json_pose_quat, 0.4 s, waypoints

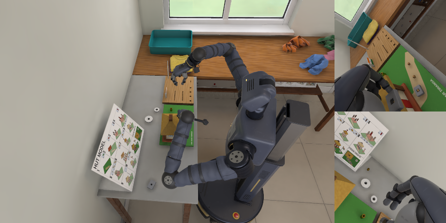R 478 -192 313, 0 0 -100, 95 31 0, 21, tips 15 29 124, 24 64 125, 6 65 125, -10 40 66, -21 39 60. L 396 -14 167, 21 4 -98, -17 99 0, 21, tips 15 -22 124, 15 -71 125, 7 -44 64, -10 -43 56, -22 -42 51. Base. Camera 201 717 1187, 24 -59 -77, -94 -33 -4
{"right": {"position": [0.478, -0.192, 0.313], "rotation": [0.003, 0.588, 0.809, -0.001], "gripper": 0.021, "thumb": [0.015, 0.029, 0.124], "index": [0.024, 0.064, 0.125], "middle": [0.006, 0.065, 0.125], "ring": [-0.010, 0.040, 0.066], "little": [-0.021, 0.039, 0.060]}, "left": {"position": [0.396, -0.014, 0.167], "rotation": [0.107, -0.083, 0.991, 0.010], "gripper": 0.021, "thumb": [0.015, -0.022, 0.124], "index": [0.015, -0.071, 0.125], "middle": [0.007, -0.044, 0.064], "ring": [-0.010, -0.043, 0.056], "little": [-0.022, -0.042, 0.051]}, "base": [0.000, 0.000, 0.000]}

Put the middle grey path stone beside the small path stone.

{"right": {"position": [0.478, -0.191, 0.313], "gripper": 0.020, "middle": [0.006, 0.064, 0.125], "little": [-0.021, 0.039, 0.059]}, "left": {"position": [0.386, -0.088, 0.104], "rotation": [0.103, -0.021, 0.994, 0.000], "gripper": 0.006, "thumb": [0.016, -0.031, 0.122], "index": [0.016, -0.062, 0.123], "ring": [-0.010, -0.042, 0.057], "little": [-0.022, -0.041, 0.052]}}
